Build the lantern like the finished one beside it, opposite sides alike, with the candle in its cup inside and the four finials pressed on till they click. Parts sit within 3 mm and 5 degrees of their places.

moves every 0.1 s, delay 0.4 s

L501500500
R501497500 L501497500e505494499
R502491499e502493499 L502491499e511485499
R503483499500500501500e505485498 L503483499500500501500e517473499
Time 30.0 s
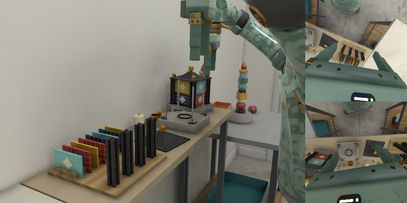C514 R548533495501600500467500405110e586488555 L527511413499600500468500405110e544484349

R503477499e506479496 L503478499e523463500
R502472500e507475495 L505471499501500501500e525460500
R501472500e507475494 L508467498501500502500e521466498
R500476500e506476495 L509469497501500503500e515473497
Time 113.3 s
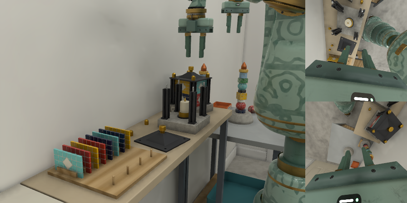C514 R589501578500600500400500492035e658465588 L535519503500600500587500451037e503453439

B500501499
B498506490
B495514475
B493524459
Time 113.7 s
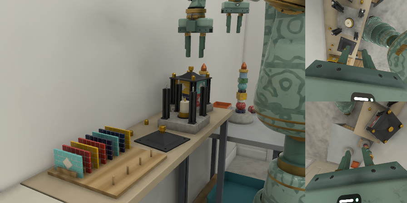C514 R588501579500600500400500491035e658465588 L535519503500600500587500451037e503452439

B491533445
B490539435
B489542430
B489543429
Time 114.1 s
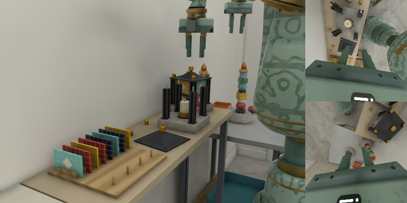C514 R593501577500600500400500496035e661465584 L536519503500600500585500447037e502452440

B489541432
B490536440
B491530451
B494520466
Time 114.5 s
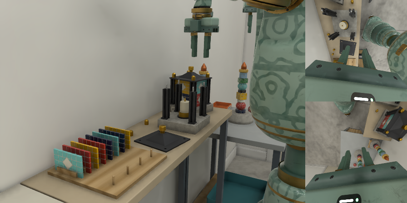C514 R610501562500600500401499515035e677465559 L540519501500600500573500432037e495452445

B497510483
hold
hold
hold
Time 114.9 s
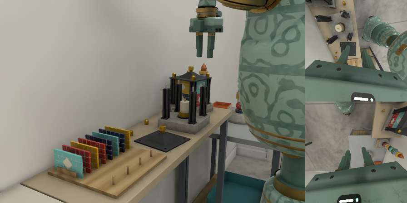C514 R622501547500600501405499531035e689465531 L543519498500600501561501421037e490452452

hold
L494503496500502500480
L487507493500505500500
L477513487500510500500
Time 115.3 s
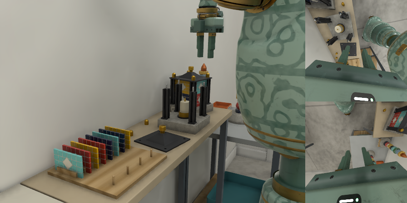C514 R623501546500600500405500533035e690465527 L544519499500600500559500420037e489452453

L469518482500514500500
L463522479500516500500
L460524478500517500500
L459524477500517500500
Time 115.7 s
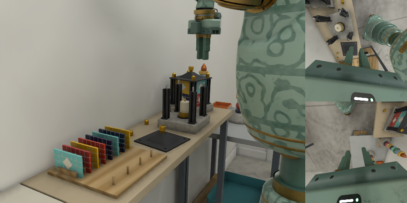C514 R623501546500600500405499533035e690465527 L540521497500600501555501417017e487453451

L458525477500517500500
L459525477500518500500
L459524477500518500500
L459524477500518500500
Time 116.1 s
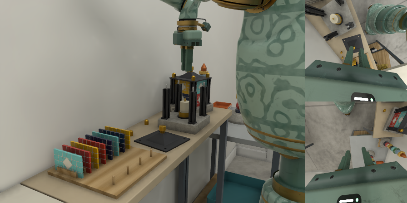C514 R623501546500600500405499533035e690465527 L525530488500600501534501406017e477456440

L459524477500517500500
L458525477500518500500
L458524478500518501500
L458524477500518501500e494513467
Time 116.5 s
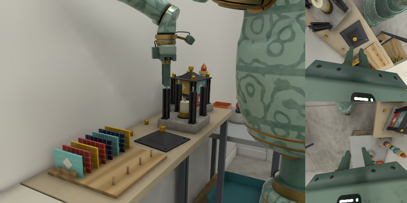C514 R623501546500600500405499533035e690465527 L507541479501600501509501400017e469461424

L458524477500518501500e496516469
L459525477500518500500e497518468
L459524478500517500500e499514473
L464523480500515501500
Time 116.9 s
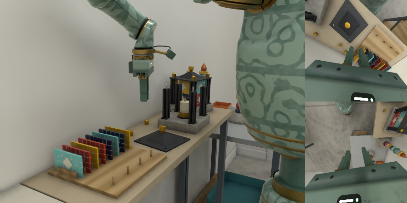C514 R623501546500600500405499533035e690465527 L490551469501600500483500401017e465465410

L471520485501513501500
L484517491500508500500
L493512496
hold
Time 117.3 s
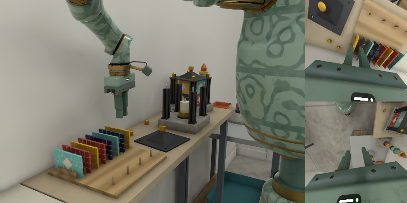C514 R623501546500600500405499533035e690465527 L472562460501600500460500409017e464472397

L500502500500500501500
hold
hold
hold
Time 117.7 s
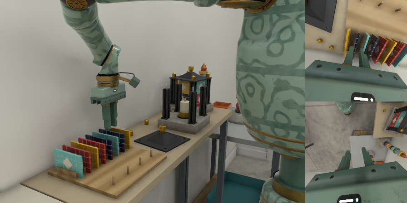C514 R623501546500600500405500533035e690465527 L466569456501600500451500413017e464475395

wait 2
L501506501
L501513503
L500517502
L500515501
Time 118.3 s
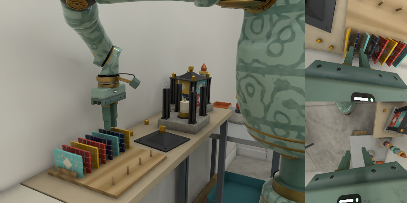C514 R623501546500600500405500533035e690465527 L466569456500600500451500413017e464475395

L500509499
hold
hold
hold
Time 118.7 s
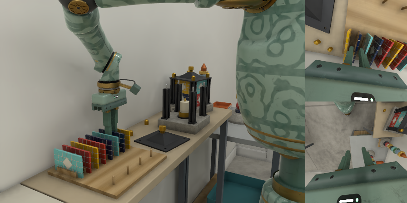C514 R623501546500600500405500533035e690465527 L466574457500600500451500413017e464477398

L500500500500500501482
hold
L501500500500500500500
hold
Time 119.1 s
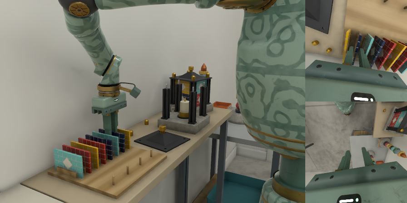C514 R623501546500600500405500533035e690465527 L466576457500600500451500413017e464478399

L500498500
L500492500
L500484500
L500472500
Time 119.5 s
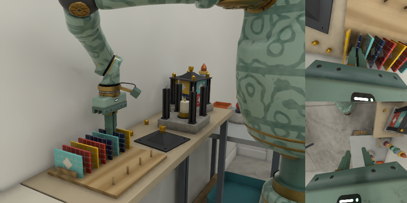C514 R623501546500600500405500533035e690465527 L466576457500600500451500413005e464478399

L501462501e500489484
L503457503
L506457506
L510459512
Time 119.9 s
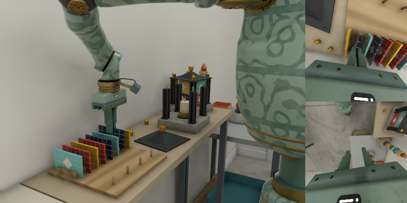C514 R623501546500600500405500533035e690465527 L466571457500600500451500413005e464477398

L516462518
L524467526
L530473532
L534481536
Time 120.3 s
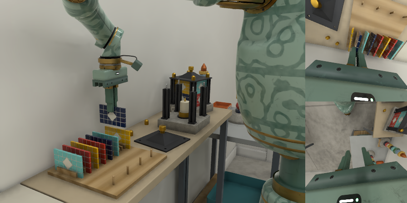C514 R623501546500600500405500533035e690465527 L468554459500600500451500413005e464472392

L536487538
L537491539
L537491539
L537491539
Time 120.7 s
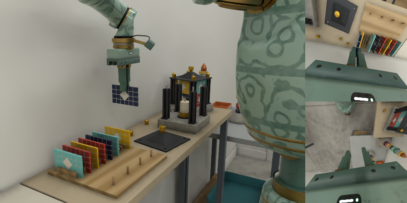C514 R623501546500600500405500533035e690465527 L478541470499600500451500413005e464466400

L536491539
L537492540
L537492539
L536491539
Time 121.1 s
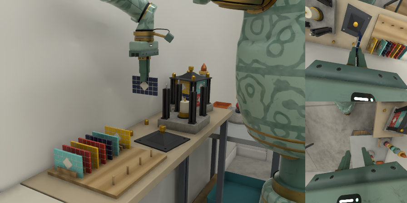C514 R623501546500600500405500533035e690465527 L494537487500600499451499413005e467464420

L536491539
L537491540
L536491540
L536491540
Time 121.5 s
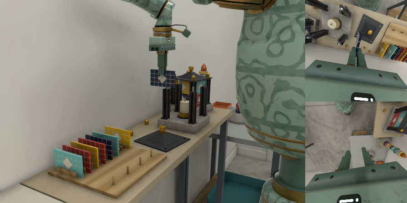C514 R623501546500600500405500533035e690465527 L509534503500600499451499413005e475463439

L535492538
L531498533
L525506527
L514511516501501500500
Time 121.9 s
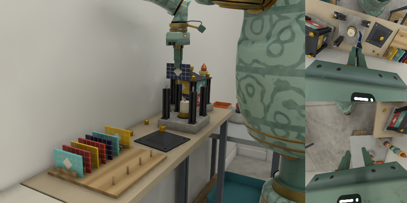C514 R623501546500600500405500533035e690465527 L524530520500600499451499413005e489462456

L504510506
L498506500
L498502499
hold
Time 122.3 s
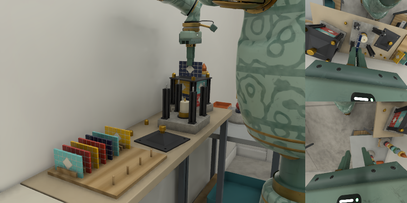C514 R623501546500600500405500533035e690465527 L537530533500600499451499413005e505464468

hold
hold
hold
hold
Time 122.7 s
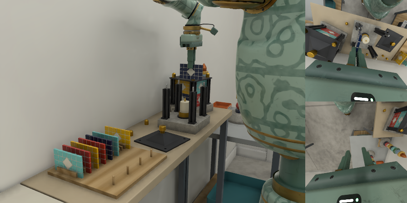C514 R623501546500600500405500533035e690465527 L537533534500600500450500413005e507466469

L500500499
L500503500
L501505500500500499500
L501505500
L501504499500500499500
L501504499500500499500
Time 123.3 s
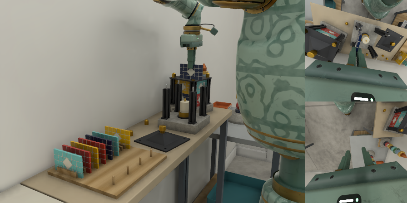C514 R623501546500600500405500533035e690465527 L537533534500600500450500413005e507466469

L501505499
L500505500
L500505500
L500504499
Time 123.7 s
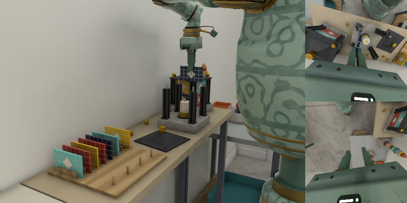C514 R623501546500600500405500533035e690465527 L537535534502600500450501413005e507468469

L500504499
L500505499
L501505499
L500505500
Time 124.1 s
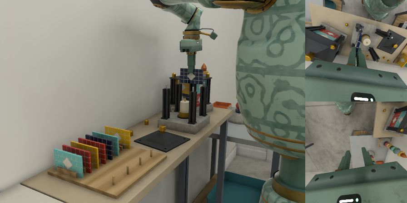C514 R623501546500600500405500533035e690465527 L537538534502600500450501413005e507469469

L500503500
hold
hold
L500508499
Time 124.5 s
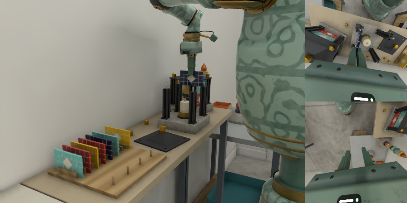C514 R623501546500600500405500533035e690465527 L537540534502600500450501413005e507471469

L500519499
L500530499
L501536499
L501539499501500500500
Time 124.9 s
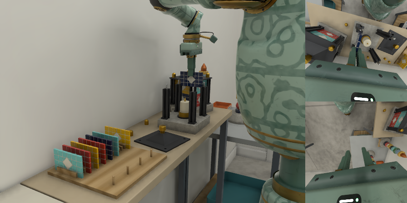C514 R623501546500600500405500533035e690465527 L537541534502600500450501413005e507471469

L501539499
L501533499
L501525499
L501517499
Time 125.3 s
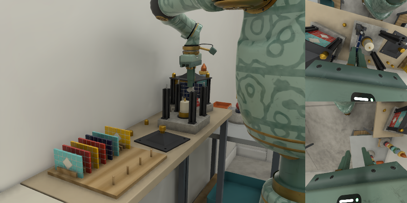C514 R623501546500600500405500533035e690465527 L537554534502600500450501413005e509478470

L501511499
L501506499
hold
hold
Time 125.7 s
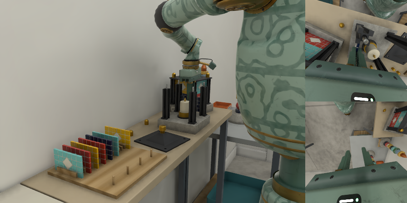C514 R623501546500600500405500533035e690465527 L537567534502600500450501413005e512487470

hold
L501499499500500499513
hold
L500499499
hold
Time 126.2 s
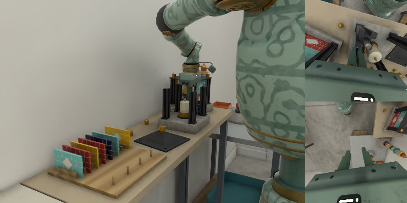C514 R623501546500600500405500533035e690465527 L537569534502600500450501413005e513489470

L499495500
L499488500
L499477499
L499466498
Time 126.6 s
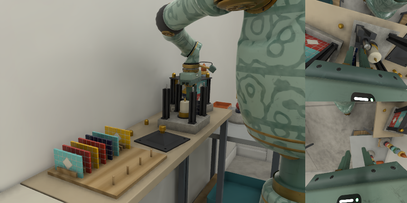C514 R623501546500600500405500533035e690465527 L537569534502600500450502413018e513489470

L497459496
L492457491
L485462482499500500500
L476471472
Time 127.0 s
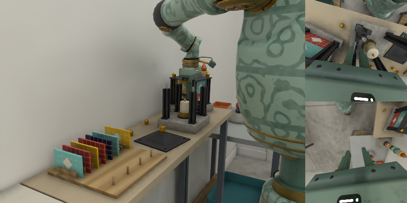C514 R623501546500600500405500533035e690465527 L537562534502600501450502413018e511486470

L470484464
L466497459
L464506457e460501463
L464510457
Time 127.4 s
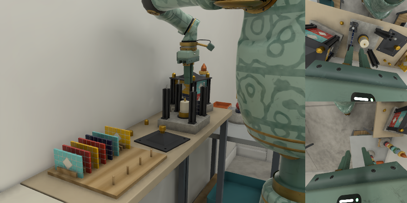C514 R623501546500600500405499533035e690465527 L533546529502600501450502413018e502474467

L464512457
L464513456
L464512457
L464511457
